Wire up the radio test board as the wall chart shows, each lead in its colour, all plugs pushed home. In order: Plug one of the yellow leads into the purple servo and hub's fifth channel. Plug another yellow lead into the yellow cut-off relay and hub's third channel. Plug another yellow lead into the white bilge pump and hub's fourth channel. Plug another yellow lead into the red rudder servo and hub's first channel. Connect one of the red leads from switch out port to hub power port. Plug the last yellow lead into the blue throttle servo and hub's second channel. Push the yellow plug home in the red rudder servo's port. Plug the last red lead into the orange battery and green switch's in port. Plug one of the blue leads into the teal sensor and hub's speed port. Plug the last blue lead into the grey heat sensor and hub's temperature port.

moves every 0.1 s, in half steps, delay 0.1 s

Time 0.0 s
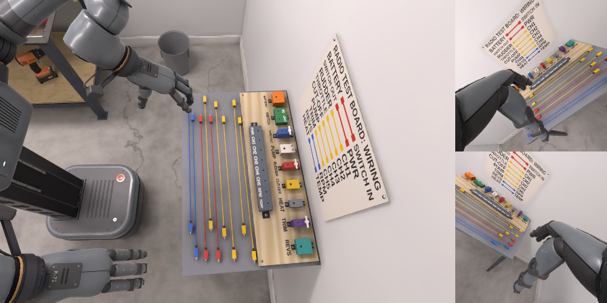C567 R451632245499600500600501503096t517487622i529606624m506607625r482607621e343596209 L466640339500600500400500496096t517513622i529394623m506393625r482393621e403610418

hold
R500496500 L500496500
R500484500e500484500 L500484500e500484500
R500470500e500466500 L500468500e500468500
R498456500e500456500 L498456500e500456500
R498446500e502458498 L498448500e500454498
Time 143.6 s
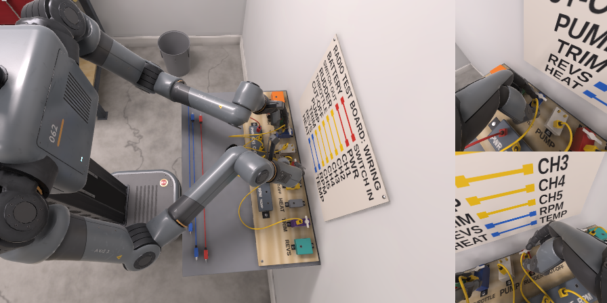C567 R559693318523578559585513449009t517528624i525565625m506544575r487541567e452671255 L557695355540579453453474416010t517472624i525435625m506456575r487460567e442671385

Rt500506500i500496500
Ri500496500
Rt500505500i500495500
Ri500495500
Rt500501500i500499500
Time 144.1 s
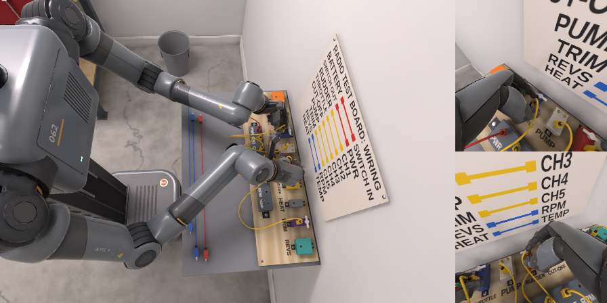C567 R559694319523578559585513449001t517534624i525560625m506544575r487541567e452671255 L557695355540578453453474416010t517472624i525435625m506456575r487460567e442671385

Rt500509497i499492497m500500499r500500499
Rt500510497i499492497m500500497r500500497 Lm500500499
Rt501507498i500495498
R500502498t501506498i500495498m500500497r500500497
R500504498t501507498i499494498m500500497
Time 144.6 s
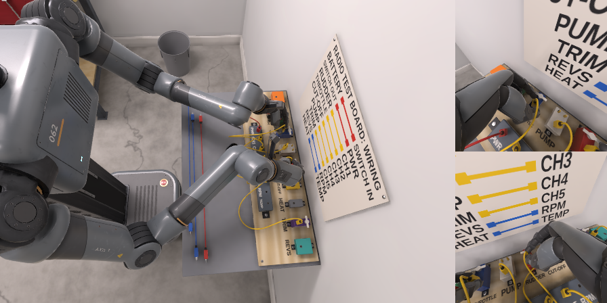C567 R559694319523578559585513449000t517538623i524555624m506544572r487541564e452671255 L557695355540578453453474416010t517472624i525435625m506456575r487460567e442671385

R500506498t501508498i499493498r500500498
R500510498t501509497i499492497m500500498
R502516496t501510497i499491497r500501498
R502520496t501512496i499490496m500500498r500501498
R504520496t501510497i499491497m500500498r500501498
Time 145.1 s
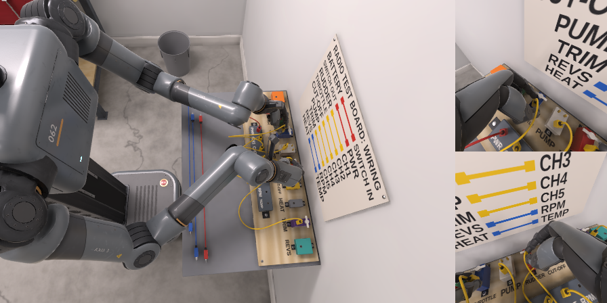C567 R559694318524577559585513449000t517539623i524555624m506544569r487541561e452671255 L557694355540578453453474416010t517472624i525435625m506456575r487460567e442671385

R504520498t501505499i500496499
hold
R502520502t500506498m500500501r500500501
R500518500t499507498
R498518498m500500499r500500499
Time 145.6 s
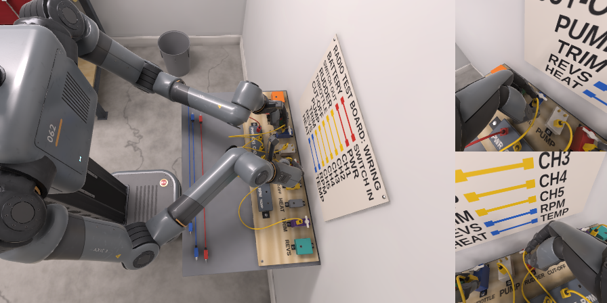C567 R559695318524577559585512449000t518538623i524555624m506544567r487542560e452671255 L556694355540578453453474416010t517472624i525435625m506456575r487460567e442671385

R502518498t499506498
Rt499505499i500496499r500500499
R504518498i500497499
Rt499505499m500500501r500500501
Rt499504499i500498499
Rt499503499i500499499m500500502r500499502
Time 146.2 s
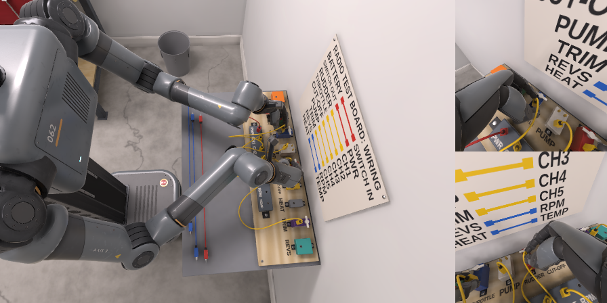C567 R559695318524577559585512450000t519537624i524555624m506544567r487542560e452671255 L556694355540578453453474416010t517472624i525435625m506456575r487460567e442671385

R504516500m500500503r500499502
R504510502t499504499r500499502
R502504502t499505498i500497499m500500502
R502502502t499502499i500499500m500500502r500500502
Rt499495500i501505501m500500504r500500503
Rt499491501i501508501m500500504r500500504
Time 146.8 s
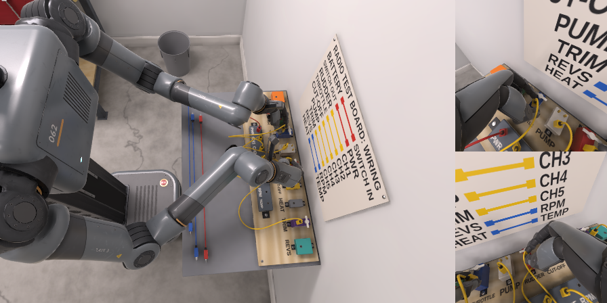C567 R559695318523577559585513449000t518537623i524556624m506544571r487541563e452671255 L557695355540578453453474416010t517472624i525435625m506456575r487460567e442671385

Rt499491500i501508500m500500503 Lm500500501
Rt499492500
Ri500502500r500500501
Rt499496500
hold
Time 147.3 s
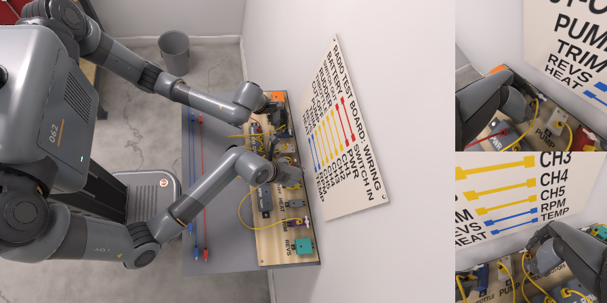C567 R559695318523578559585513449011t517527623i525565625m506544575r487540567e452671255 L557695355540578453453474416010t517472624i525435625m506456575r487460567e442671385

hold
R497490492t500501500i500498500 L495492508t500498500i500502500
R493480479t501504500i500496499 L489484515t500494499i500505499m500500499
R488466467t502514497i499487496m500500498r500500498 L483470521t500499500i500501500
R481454459t500501500i500499500m500500501r500499500e492498465 L476460524
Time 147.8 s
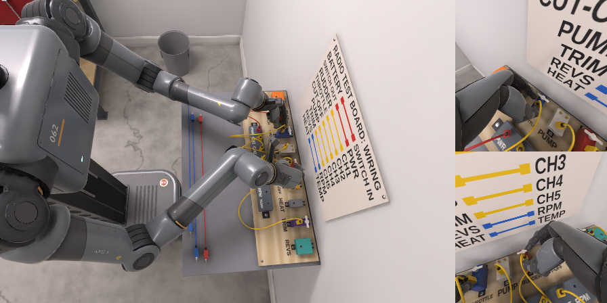C567 R559692315523578559585513449007t517529623i525561624m506544575r487541567e451671254 L555692357540578453453473416005t517469623i525438624m506456575r487460567e441672386

R471448454492498501500t501507498i500494498m500500499r500500499 L468452526508504503500
R465450452482496503500t499495502i500507502m500500501r500500501 L462450523518508507500
R459456451474494504500 L459452517525512512500
R453464451468494506500 L453458513529516514500e508488531
R447472450466492506500 L445466508531518514500e504488532
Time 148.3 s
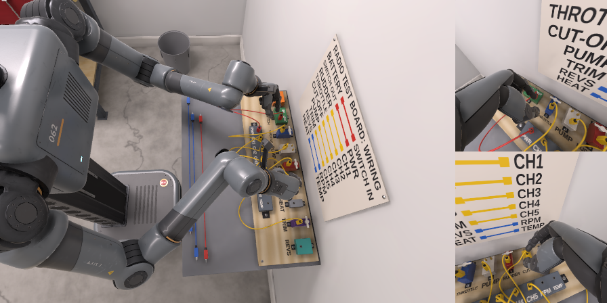C567 R550680302520585548586507450006t517530624i525562625m506544575r487540566e450670244 L546680363533586462449482416008t517470623i525437625m506456574r487460567e439671391

R445480450464492506500 L441474506533518516500
R443486450463492508500 L437482506533516516500
R443492450465492508500 L438488504533516514500
R443498450466492506500e485486455 L436494502533518514500
R441502450464494506500 L436500500533518516500
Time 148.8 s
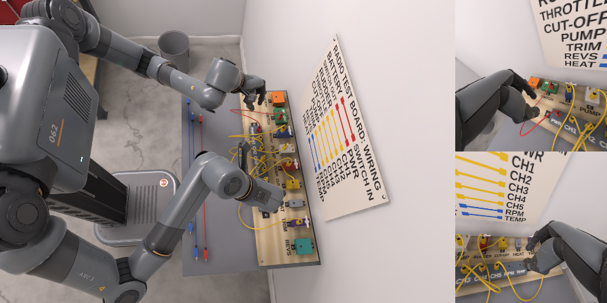C567 R533676287513598517590496457007t517529624i525563625m506544575r487540567e446667231 L527675366516598488436501423008t517470624i525437625m506456574r487460567e438669400

R441506452463494508500 L436504500533516516500
R441510452465492508500 L436508500533516516500
R443514452466492506500 L438512500533518514500e464530471
R443518452464494506500 L438516500533516514500e443554432
R441522452464494506500 L436518498533516516500e438548436
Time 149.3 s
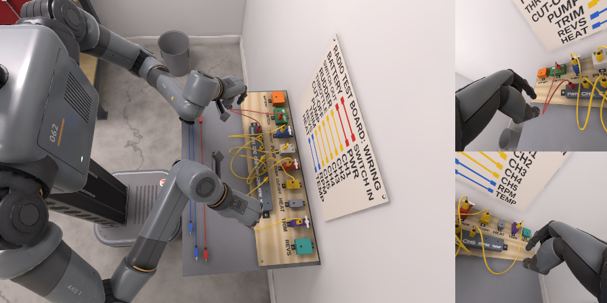C567 R518678273508599485593487466007t517529624i525563625m506544575r487540567e439664220 L510677367503599517425513436008t517471624i525437625m506456574r487460567e430674396

R443524454466492506500 L438522496533516516500e444530464
R445528456465492508500 L440528498533516514500e449518484
R447532458465494508500 L442534498533516514500e450512499
R447536460466494506500 L444538498531516514500e448510496
R449542460466494506500 L448542498531516514500e442512492
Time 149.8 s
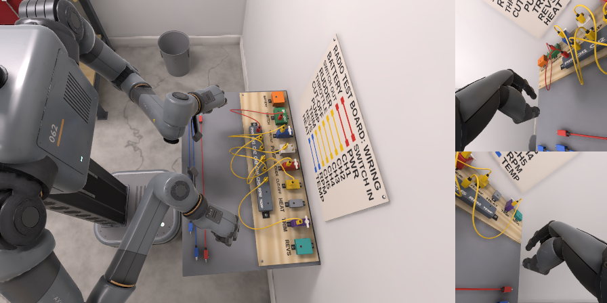C567 R502685260505589455596483477007t517529624i525563625m506544575r487540567e431658210 L494685367495589545414519453008t517471624i525437625m506456574r487460567e416679392

R452548463466494506500 L452548497531516514500e441510486
R458554467466494506500 L460552495533516514500e441508484
R469552478466494506500 L474548496533516514500e451506479
R483546489468494506500 L486542497531516514500e464504475
R494532498472494504500 L494530496525514512500e474504476
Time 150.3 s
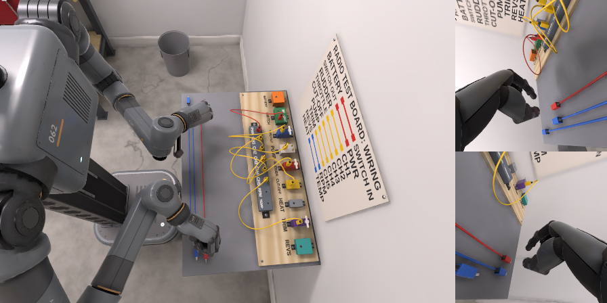C567 R492697251505571430598482489007t517529624i525563625m506544575r487540567e428656208 L485696367493570571406519472008t517471624i525437625m506456574r487460567e402681387

R500520502478496504500e507516517 L498516496519510509500e479502479
R500510502488498503500e495518514 L500508498512506505500e485502481
Re487512507 Le487502485
L498500502500500500500
hold
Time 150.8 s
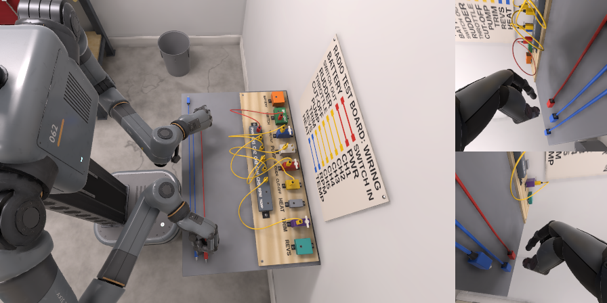C567 R492700251505563423598484493007t517529624i525563625m506544575r487540567e428659211 L484698367494563577404517479008t517471624i525437625m506456574r487460567e398682383

R502500500
hold
R500502500 L500504500
R498518502500496500500 L498518500500502500500
R496534504500494500500 L498534500500504500500
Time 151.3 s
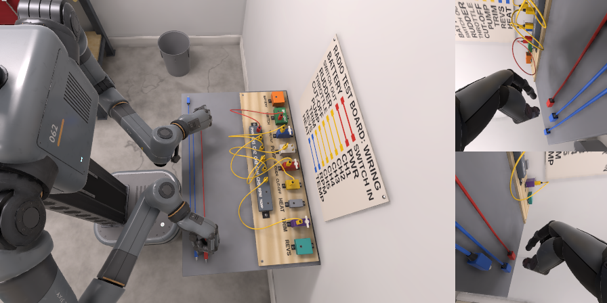C567 R492701252506563423598484494007t517529624i525563625m506544575r487540567e427659211 L484700367494563577404517479008t517471624i525437625m506456574r487460567e397682383

R498534502500496500500 L500534500500504500500
R500526502 L500526500
R504516500 L504516500
R508508501 L506508500
R508502501 L506502500
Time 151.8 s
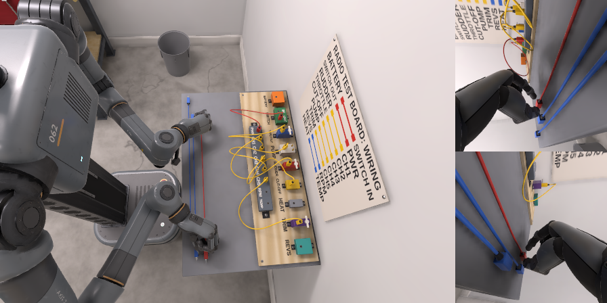C567 R493707252507563423599484496007t516530624i525563625m506544575r487540567e427661212 L485706367495563578403517481008t517471624i525437625m506456574r487460567e397682384

R506500500 L504502500
R502504500 L502504500
R498508500 L498506500
R496510500 L496508500
R496508500 L496510500
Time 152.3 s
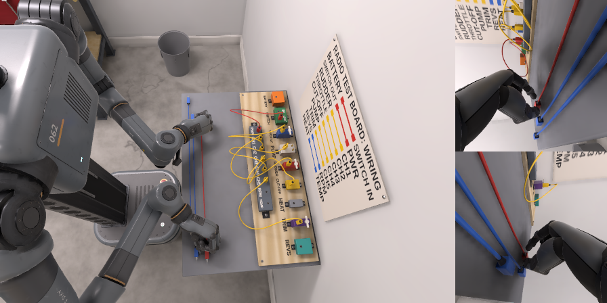C567 R493709252507563423599484496007t516530624i525563625m506544575r487540567e427661212 L485707367495563578403517481008t517471624i525437625m506456574r487460567e397682384

hold
hold
R500502500t501504500i500498500 Lt500498500i500502500
Rt501506500i500496500 Lt500496500i500505500
Ri500495500 Lt500496500
Rt500505500i499494500 Lt500496500i500506500
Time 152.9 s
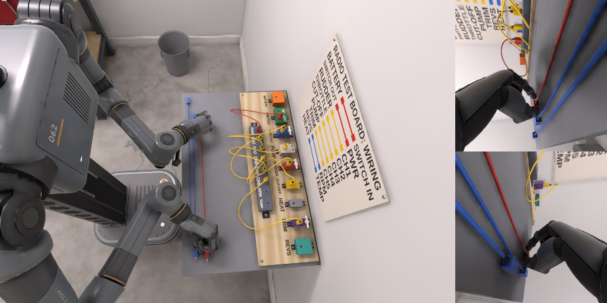C567 R493709252508563423599483496002t517534624i525562625m506544575r487540567e427661212 L485708367496563578403517481005t517468624i525438625m506456574r487460567e397682384

Rt500505500i499493500 Lt499496500i499507499
Rt500501500i500496499 Lt499496500i499508499
Rt502510496i499488495m500500499r500500499 Lt500496500i499509499
Rt503519492i498479490m500500497r500500497 Lt502492497i499512495r500500499
Rt504525489i498473487 Lt503482493i498521490m500500497r500500497
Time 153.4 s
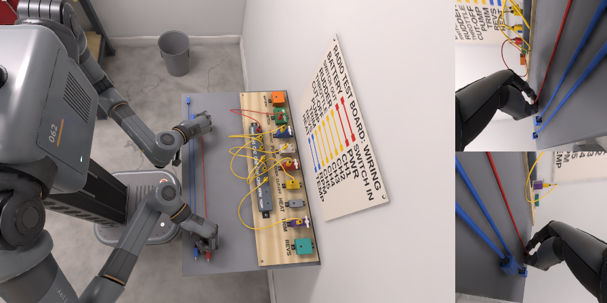C567 R493709252508563423598483496000t516537623i525559625m506544574r487540566e427661212 L485707367496563578403517481000t516465624i525441627m506456574r487460567e397682384

Rm500500497r500500497 Lt504475488i498527485
Rm500500497r500500497 Lt505476490i498526487m500500497r500500497
Rm500500497r500500497 Li498526487m500500497r500500497
Rt508523490m500500497r500500497 Lm500500497r500500497
Lm500500497r500500497
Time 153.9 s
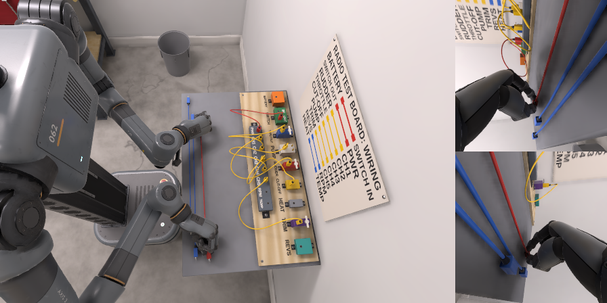C567 R493709252508563423598483496000t513540622i525558625m506544569r487540561e427661212 L485707367496563578403517481000t513462622i524443625m506456570r487459562e397682384

Rt509522490m500500497r500501497
Lt509477490m500500497r500499497
Ri498474487m500500497r500501498
Li498526487m500500497r500499498
hold
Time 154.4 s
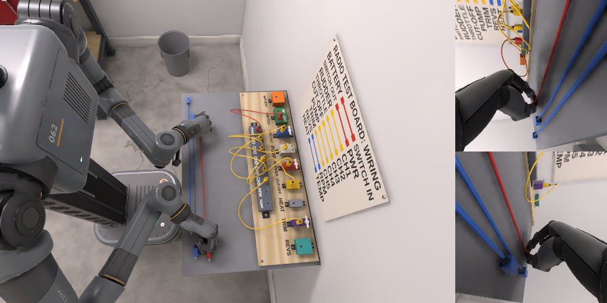C567 R493709252508563423598483496000t513540622i525558625m506544565r487542557e427661212 L485707367496563578403517481000t513462622i524443625m506456565r487458557e397682384

R500500500t510522491m500501499r500501499 L500502502498500502500
R508486501508502499500 L506494502492500499500t509477491m500499499r500499499
R520468505516504497500 L512482501484500499500
R531444512522506496500t508517494i498480491 L520464501478498498500t509480492i498524489
R541428521526508494500t508510497i499487495m500500499e522496504 L526452502474498498500t509487495i499516493m500500499
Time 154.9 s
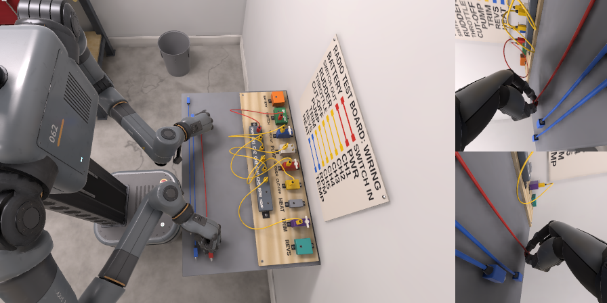C567 R497703253507571430598482491000t515538623i524558625m506545564r486543556e427660211 L487704367496571571404516479000t514462623i524443625m506455564r486457556e397682383

R546422533528508494500e533504516 L532444506470498496500t509490497i499513495
R549422547528510494500t506512496e542516533 L536442508470498496500
R550430562528510494500t504513496i499488495e551524550 L539444513470498496500t505488496e532502496
R549440572529508492500 L541448515472498496500t503487496i499513495e547498517
R549452578529508492500 L543450519472498496500e556494534
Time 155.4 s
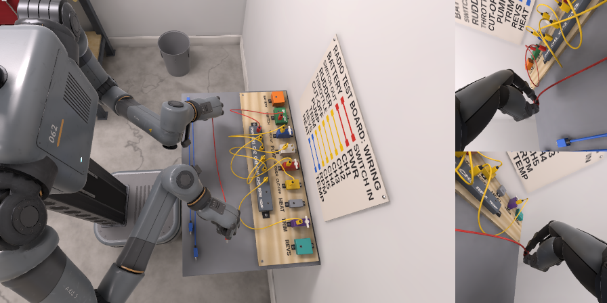C567 R510685268506587450595480478000t518536624i525558625m506545563r486543556e439664221 L497690369497587549404512473000t518465623i524443625m506455563r486457556e404682382

R547458581529510492500t503514495i499486495 L547452521470498496500e553494524
R544464585528510494500 L549456523470498496500e544498503
R544470587528508494500t503517494i499484494m500500501 L551460524470498496500e544494503
R542476587531508492500t503519493i498481492 L551464524472498494500e547490515
R542478589531508492500t504521492i498479491 L552468528472498494500t503485495i499514494e543490509
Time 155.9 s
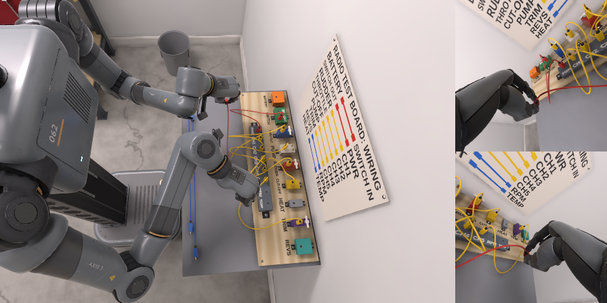C567 R522676292509596475592482464000t517537623i525558625m506545563r486543556e452668242 L510679374500597524405508468000t518465623i524443625m506455563r486457556e418680386

R540484593531508492500t505523490i498477489 L554474530470500496500t503487496i499512495e542490505
R540486593529508492500t506526489i498475488 L558478530470500496500t503485496i499514495e543484519
R540492593529508492500t507525489 L558482530470498496500t504483494i499516493m500500501e541484519
R540494595531508492500 L558486532470496496500t504481493i499519492
R540500593530508494500 L560490532472498494500t504479492i498522490
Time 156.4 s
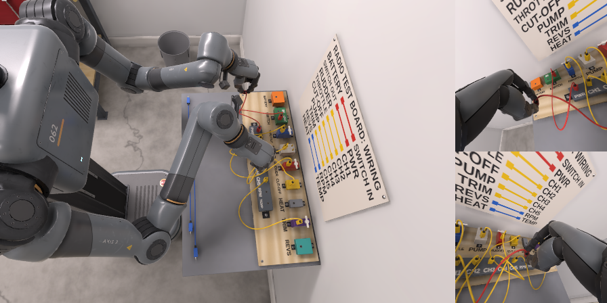C567 R534674318514599500587488452000t515538623i524558625m506545564r486543556e459666262 L526674381503600496406501466000t517464623i524443625m506455563r486457556e429677388

R538502593530510494500 L560494530472498494500t505477490i498524488
R538506595531510492500e519478549 L560500530470498494500t506475489i498526487
R535510597531508492500e534466528 L558508532470498496500
R536516595531508492500e541458519 L558514532472498496500
R536522593531508492500e539454521 L558520530472498494500
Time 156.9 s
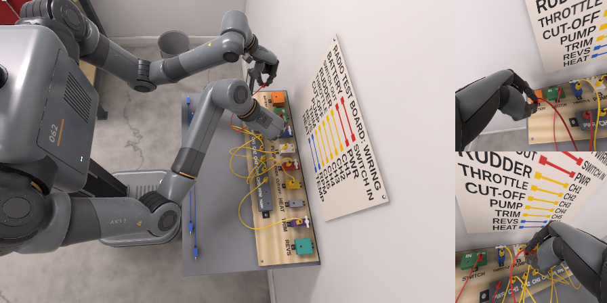C567 R544676344521595525582497442000t515538623i524558625m506545564r486543556e466659275 L542674389506595469406495465000t515463623i524443625m506455564r486457556e439673388

R536528591531508492500e528460532 L554530528470496494500
R534536591531508492500e513470545 L550538528470496496500
R530548588530508494500e509470547 L542548525472498496500
R527558578530508494500e509466541 L533554522474498496500
R520560554526508494500t509525489i498475487e508474525 L519552513476498496500e497498510
